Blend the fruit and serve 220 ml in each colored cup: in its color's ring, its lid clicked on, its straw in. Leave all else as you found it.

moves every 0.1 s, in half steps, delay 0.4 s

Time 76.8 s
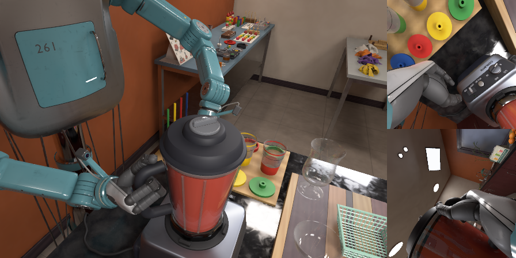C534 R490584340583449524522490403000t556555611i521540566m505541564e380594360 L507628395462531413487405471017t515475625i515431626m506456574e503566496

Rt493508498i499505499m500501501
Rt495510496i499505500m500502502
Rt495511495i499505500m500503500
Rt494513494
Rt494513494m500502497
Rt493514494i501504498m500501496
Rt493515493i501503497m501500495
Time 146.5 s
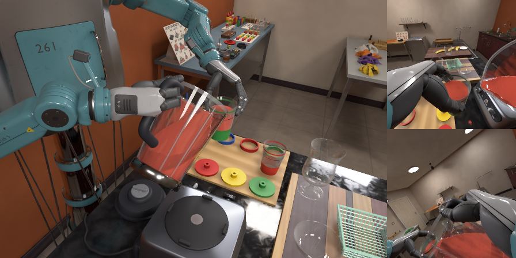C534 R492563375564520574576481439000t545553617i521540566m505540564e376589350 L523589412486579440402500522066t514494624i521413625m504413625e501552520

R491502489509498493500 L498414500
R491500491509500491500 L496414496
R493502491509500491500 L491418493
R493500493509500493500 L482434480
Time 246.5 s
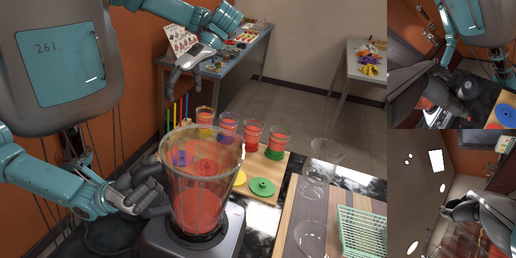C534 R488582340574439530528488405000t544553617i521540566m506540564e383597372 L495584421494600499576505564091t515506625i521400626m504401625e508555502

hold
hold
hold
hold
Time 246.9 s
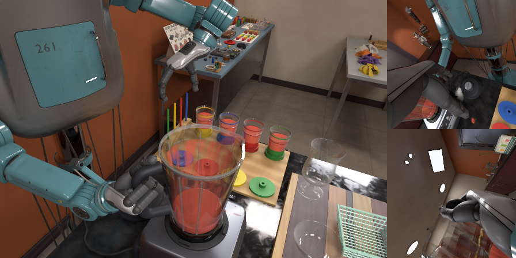C534 R488582340574439530528488405000t544553617i521540566m506540564e383597372 L492582417500600500582500557091t515506625i521400626m504401625e509554496

hold
R500498500 L487526489500502500500
L474554478500506500500
R500500500 L465572469500506500500
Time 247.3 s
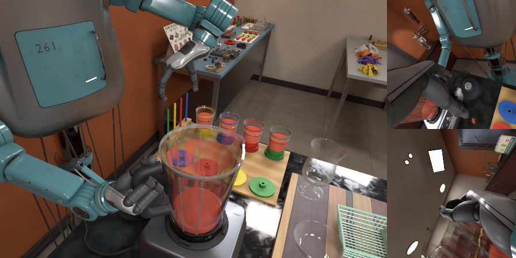C534 R488582341574439530528488405000t544553617i521540566m506540564e383597372 L492582417500600500582500557091t515506625i521400626m504401625e510554496

L463578465500506498500
R500502500 L461582463500508498500
L461582463498508500500
L461582463498506500500
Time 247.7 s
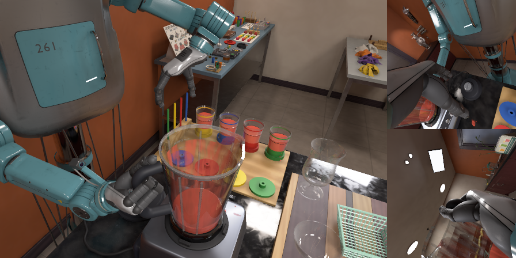C534 R488582341574439530528488405000t544553617i521540566m506540564e383597372 L490588415500600500584500555091t515506625i521400626m504401625e509557494

L461582465500506500500
L461580465500508500500
L461580463500508500500
L461582463498506500500
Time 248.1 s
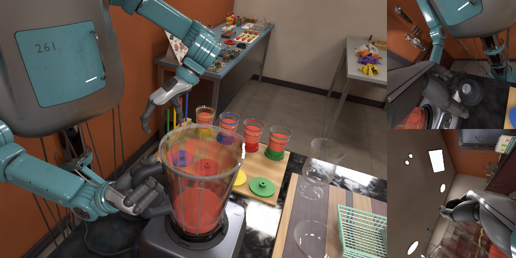C534 R488582341573439530528488405000t544553617i521540566m506540564e384597372 L481605407500600500586500550091t515506625i521400626m504401625e505566486

L463580465498506498500
L469566471500506498500
L476550478500506500500
L487528489
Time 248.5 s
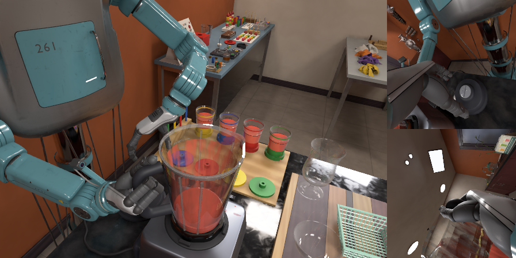C534 R488582341573439530528488405000t544553617i521540566m506540564e384597372 L473623400499600501589500546091t515506625i521400626m504401625e499574478

L496510496
hold
hold
hold
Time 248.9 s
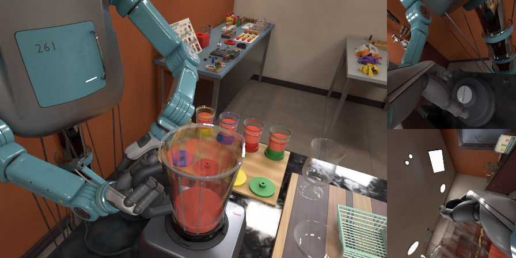C534 R488582341573439530528488405000t544553617i521540566m506540564e384597372 L466638393500600501591500541091t515506625i521400626m504401625e492580470

hold
hold
L502500498
hold
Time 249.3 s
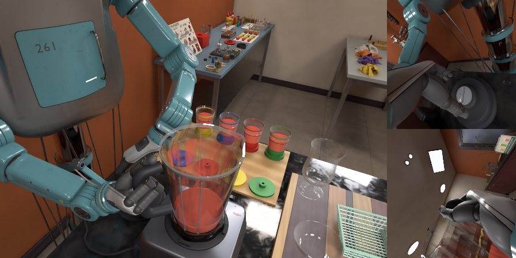C534 R488582341573439530528488405000t544553617i521540566m506540564e384597372 L465639393500600500591500541091t515506625i521400626m504401625e492581469

hold
hold
hold
L500524498
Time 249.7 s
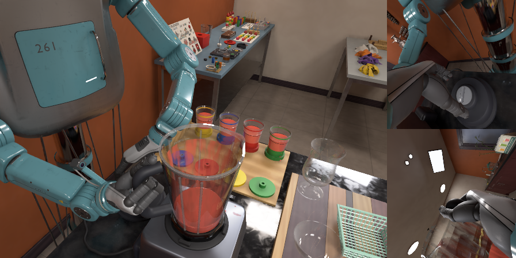C534 R488582341573439530528488405000t544553617i521540566m506540564e384597372 L466639393500600500591500541091t515506625i521400626m504401625e492581469

L500550496
L500554496
L500546496
L500542500
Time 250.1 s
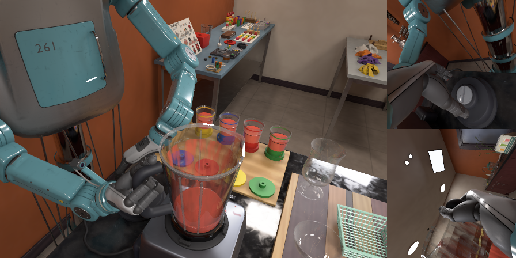C534 R488582341573439530528488405000t544553617i521540566m506540564e384597372 L466639393500600500591500541091t515506625i521400626m504401625e492581469

L498536500
L500522500
hold
hold
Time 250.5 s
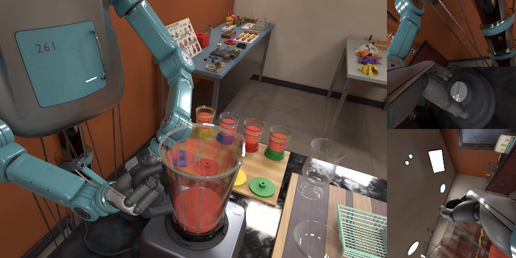C534 R488582341573439530528488405000t544553617i521540566m506540564e384597372 L466649392499600500591500541091t515506625i521400626m504401625e488583467

Lt500498500i500502500m500503500
Lt500493500i500508500m500508500
Lt500489500i500511500m500512500
Lt500490500i500510500m500512500
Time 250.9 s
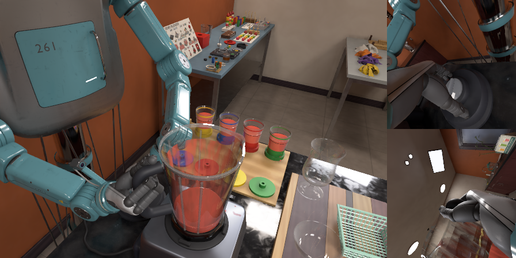C534 R488582341573439530528488405000t544553617i521540566m506540564e384597372 L466654392499600500591500541091t515506625i521400626m504401625e486585466

Lt500490499i500510499m500512500
L500502500t500499500i500498500m500505500
Lt500498500i500501500m500501500
Lt501489501i500504501m500501500
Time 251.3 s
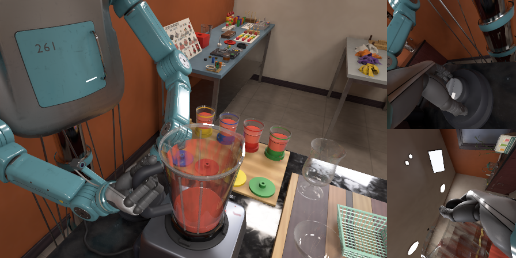C534 R488582341573439530528488405000t544553617i521540566m506540564e384597372 L466654392500600500591500541077t515499625i521408626m504407625e486585466

Lt501481500i499511500m500504500
Lt501481500i499511500m500505500
Lt501481499i499511499m500507499
Li500511500
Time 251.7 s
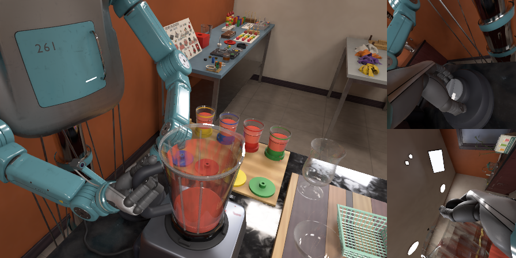C534 R488582341573439530528488405000t544553617i521540566m506540564e384597372 L466654392499600500591501541070t515497624i521411626m504412625e486585466

hold
hold
L500466498
L500428498e531478515
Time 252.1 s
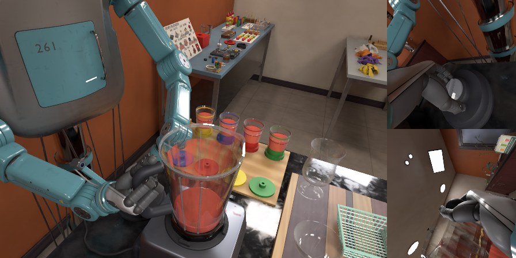C534 R488582341573439530528488405000t544553617i521540566m506540564e384597372 L466654392500600500591500541067t515494625i521412626m504412625e486585466

L500402498
L498392500
L500388500500498500500
L500388500
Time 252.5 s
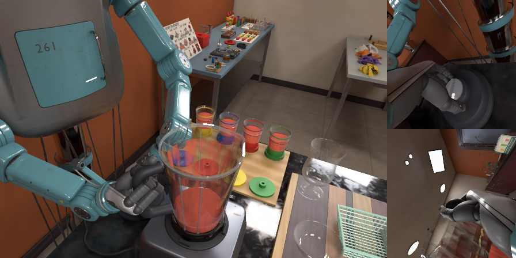C534 R488582341573439530528488405000t544553617i521540566m506540564e384597372 L466652392500600500591500541067t515494625i521412626m504413625e487584466

L500390498500494500500
L500390498500488502500
L500390500500482502500
L500390500500478500500
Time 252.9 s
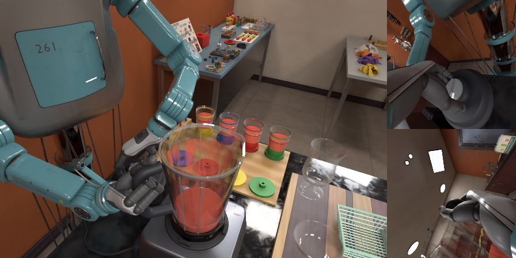C534 R488582341573439530528488405000t544553617i521540566m506540564e384597372 L466626392500600500591500542067t515494625i521412626m504413625e496576469

L500390498502472500500
L500390498502468502500
L502390498500468502500
L505390493500468500500
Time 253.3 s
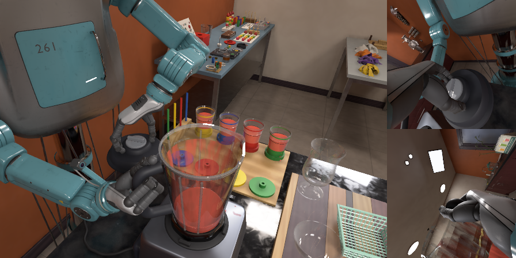C534 R488582341573439530528488405000t544553617i521540566m506540564e384597372 L466605392500600499587500549067t515494625i521412626m504413625e501570469

L515394483500468500500
L525402470500470502500
L542420450500476502500
L556440435500482500500
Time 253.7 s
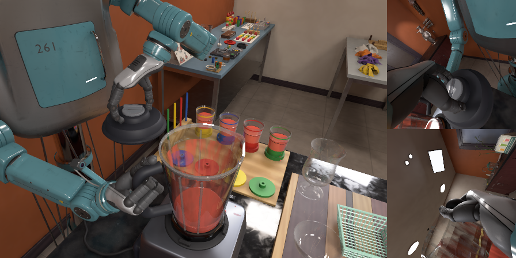C534 R488582341573439530528488405000t544553617i521540566m506540564e384597372 L466581392500600500574500567067t515494625i521412626m504413625e506562468

L568462426500490500500
L571482419500496500500
L573494417500498498500
L573500417
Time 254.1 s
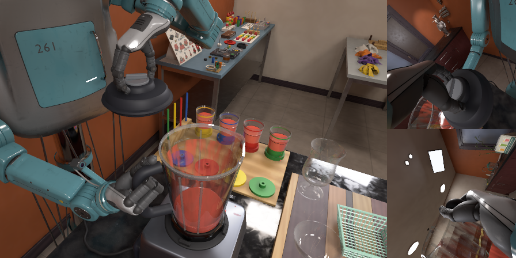C534 R488582341573439530528488405000t544553617i521540566m506540564e384597372 L471561385500600500558500582067t515494625i521412626m504413625e509550460

L573502417
L571502419
L562506430
L547510446
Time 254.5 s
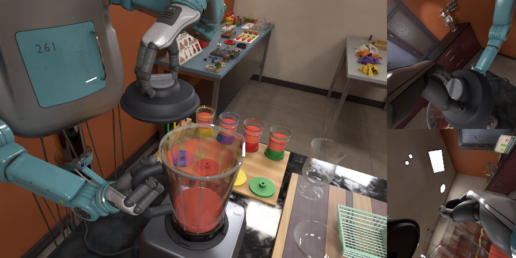C534 R488582341573439530528488405000t544553617i521540566m506540564e384597372 L486555369499600501554500584067t515494625i521412626m504413625e506542448

L527510469
L511504489
hold
hold
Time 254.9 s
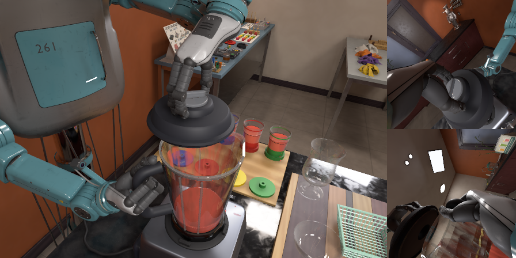C534 R488582341573439530528488405000t544553617i521540566m506540564e384597372 L502556351499600501554500584067t515494625i521412626m504413625e496529431

hold
hold
hold
hold
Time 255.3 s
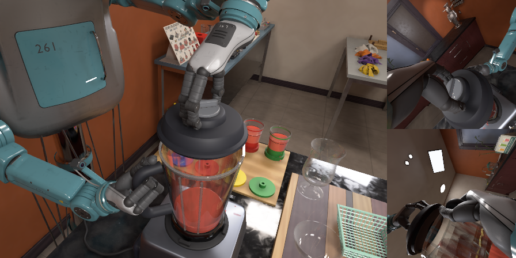C534 R488582341573439530528488405000t544553617i521540566m506540564e384597372 L505556349500600500554500584067t515494625i521412626m504413625e495528430

hold
L498502500
hold
hold
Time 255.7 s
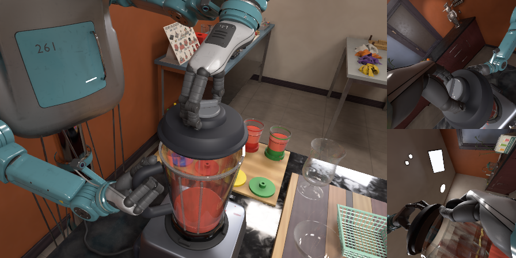C534 R488582341573439530528488405000t544553617i521540566m506540564e384597372 L505556349500600500554500584067t515494625i521412626m504413625e495528430

hold
L502514498
L502528496
L502532496
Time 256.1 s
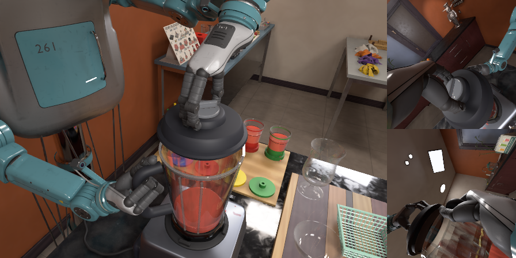C534 R488582341573439530528488405000t544553617i521540566m506540564e384597372 L504557349500600500554500584067t515494625i521412626m504413625e495529430

L500526498
L500520500
L500518500
L500514500
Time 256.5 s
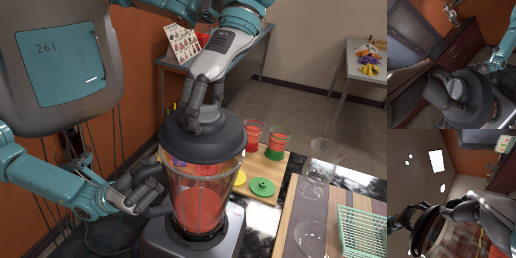C534 R488582341573439530528488405000t544553617i521540566m506540564e384597372 L505560348500600500554500584067t515494625i521412626m504413625e495530430

L500516498
L500520498
L498526498
L500528498
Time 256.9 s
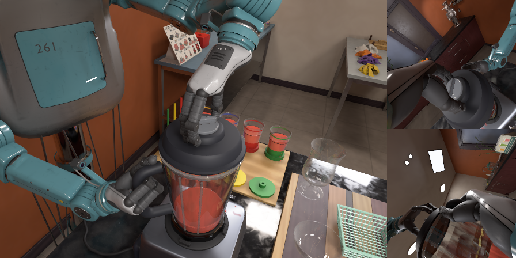C534 R488582341573439530528488405000t544553617i521540566m506540564e384597372 L505565348500600500554500584067t515494625i521412626m504413625e495533430

L500530500
hold
hold
L500518500
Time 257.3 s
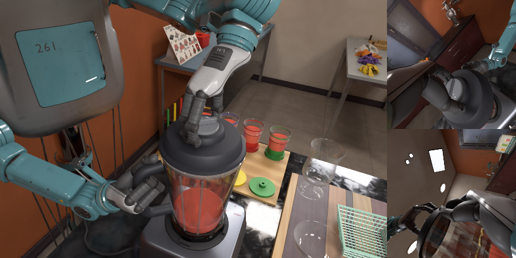C534 R488582341574440530529487405000t544553617i521540566m506540564e384597372 L505565348501600500554500584067t513495625i521413626m504413625e495533430

L500506500
L500498500
L500494498
L500492498
